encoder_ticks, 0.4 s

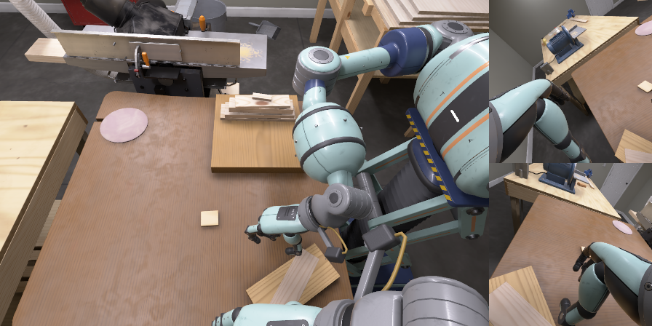R joints 90 -12 -91 84 -125 95 -60, 486 206 73, 0 21 -98, 93 -35 -7, 36, tips 16 12 112, 15 82 113, 7 44 74, -10 40 65. L joints 90 68 -58 108 77 -91 36, 531 365 261, -1 0 -100, -100 0 1, 96, tips 15 12 123, 21 -106 124, 4 -106 125, -13 -107 122. Torso joints 407. Camera 563 375 659, -2 -56 -83, -100 1 2
3072,1913,1007,3009,630,3130,1364,36,16,12,112,15,82,113,7,44,74,-10,40,65,3075,2827,1385,3276,2922,1012,2455,96,15,12,123,21,-106,124,4,-106,125,-13,-107,122,407

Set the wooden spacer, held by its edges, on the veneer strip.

3088,1998,980,2946,628,3000,1101,36,15,12,112,15,82,113,7,44,73,-10,40,65,3078,2825,1385,3274,2923,1009,2454,96,15,12,123,21,-106,124,4,-106,125,-13,-107,122,405
